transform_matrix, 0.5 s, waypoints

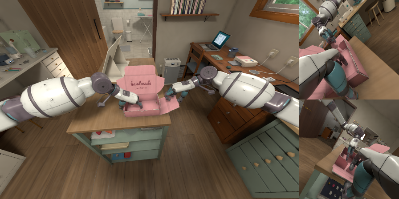R 645 -190 56, 2 38 -93, 2 93 38, 25, tips 23 20 139, 27 76 135, 8 54 93. L 640 64 22, 20 2 -98, 0 100 2, 68, tips 21 2 153, 21 -118 154, 8 -55 93. Base. Head -6 46. Camera 217 -8 524, 69 -7 -72, -11 -99 0
right matrix: -1.000 0.019 0.016 0.645 0.024 0.926 0.378 -0.190 -0.007 0.378 -0.926 0.056; gripper: 0.025; thumb: 0.023 0.020 0.139; index: 0.027 0.076 0.135; middle: 0.008 0.054 0.093
left matrix: -0.979 0.003 0.204 0.640 0.007 1.000 0.017 0.064 -0.204 0.018 -0.979 0.022; gripper: 0.068; thumb: 0.021 0.002 0.153; index: 0.021 -0.118 0.154; middle: 0.008 -0.055 0.093
base: 0.000 0.000 0.000
head: -0.105 0.803

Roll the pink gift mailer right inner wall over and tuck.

right matrix: -1.000 0.023 0.007 0.647 0.024 0.929 0.370 -0.198 0.002 0.370 -0.929 0.055; gripper: 0.020; thumb: 0.023 0.020 0.140; index: 0.028 0.067 0.135
left matrix: -0.981 0.007 0.196 0.640 0.019 0.998 0.059 0.065 -0.195 0.061 -0.979 0.012; thumb: 0.022 0.002 0.153; index: 0.025 -0.118 0.155; middle: 0.009 -0.055 0.094
head: -0.107 0.803
